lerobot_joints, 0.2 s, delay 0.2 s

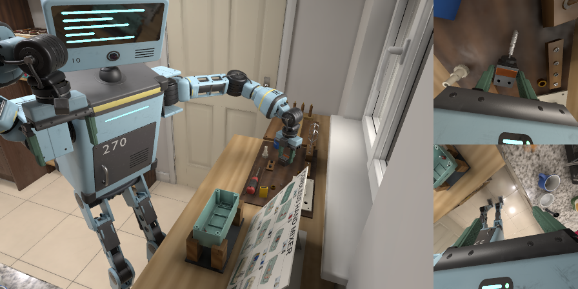R joints 11 138 34 111 143 -91 39, 328 -281 417, 0 0 -100, 0 -100 0, 110. L joints 107 73 -108 76 -86 74 83, 453 583 39, -1 0 -100, 99 -15 -1, 48. Torso joints 481. Base. Camera 945 -491 760, -56 66 -50, 76 65 2
{"right_j1.pos": 11.2, "right_j2.pos": 138.0, "right_j3.pos": 34.4, "right_j4.pos": 111.4, "right_j5.pos": 143.3, "right_j6.pos": -90.8, "right_j7.pos": 39.4, "right_grip.pos": 100, "left_j1.pos": 106.5, "left_j2.pos": 73.0, "left_j3.pos": -107.7, "left_j4.pos": 75.5, "left_j5.pos": -85.6, "left_j6.pos": 73.7, "left_j7.pos": 83.1, "left_grip.pos": 44, "t1.pos": 481.1, "forward.pos": 0.0, "left.pos": 0.0, "turn_left.pos": 0.0}

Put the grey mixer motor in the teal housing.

{"right_j1.pos": 11.2, "right_j2.pos": 138.0, "right_j3.pos": 34.4, "right_j4.pos": 111.4, "right_j5.pos": 143.3, "right_j6.pos": -90.8, "right_j7.pos": 39.4, "right_grip.pos": 100, "left_j1.pos": 107.3, "left_j2.pos": 73.3, "left_j3.pos": -107.3, "left_j4.pos": 76.1, "left_j5.pos": -85.9, "left_j6.pos": 74.8, "left_j7.pos": 82.4, "left_grip.pos": 1, "t1.pos": 481.1, "forward.pos": 0.0, "left.pos": 0.1, "turn_left.pos": 0.0}
